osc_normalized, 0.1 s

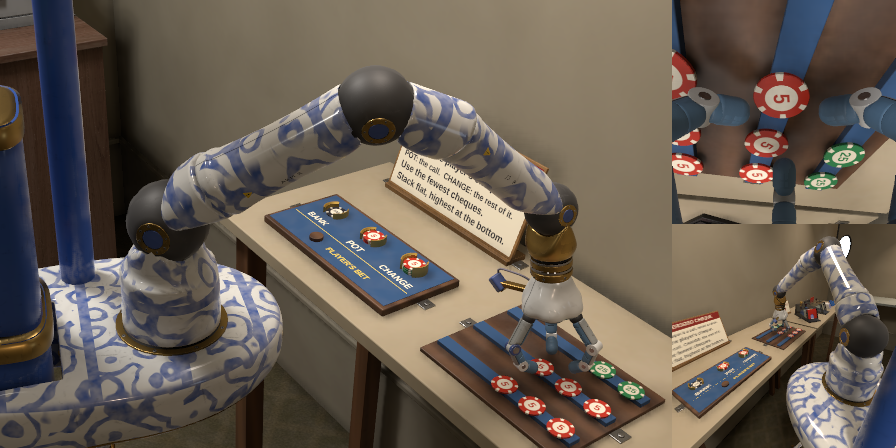R 597 -167 24, 11 -16 -98, 99 6 10, 52, tips 0 -34 136, 30 17 135, -30 17 135. Base. Camera -102 -1145 912, 29 82 -50, 95 -30 5

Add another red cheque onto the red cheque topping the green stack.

[-0.002, 0.001, -0.017, 0.000, 0.000, 0.000, 0.27, 0.000, 0.000, 0.000, 0.000, 0.000, 0.000, 0.000, 0.000, 0.000, 0.000, 0.000, 0.000]
